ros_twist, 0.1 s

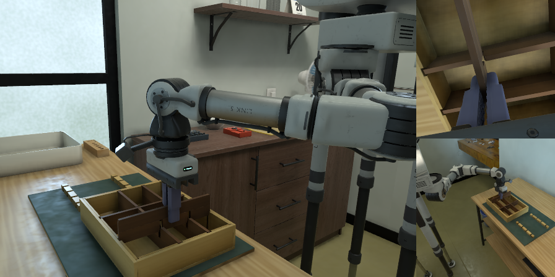R 716 7 879, 0 1 -100, 11 -99 -1, 5. Base. Camera 950 529 1166, -50 -83 -23, -86 51 2

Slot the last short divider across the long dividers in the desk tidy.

twist: {linear: {x: 0.000, y: 0.000, z: -0.072}, angular: {x: 0.00, y: 0.00, z: 0.00}}
gripper: {position: 0.000}
cmd_vel: {linear: {x: 0.000, y: 0.000}, angular: {z: 0.00}}
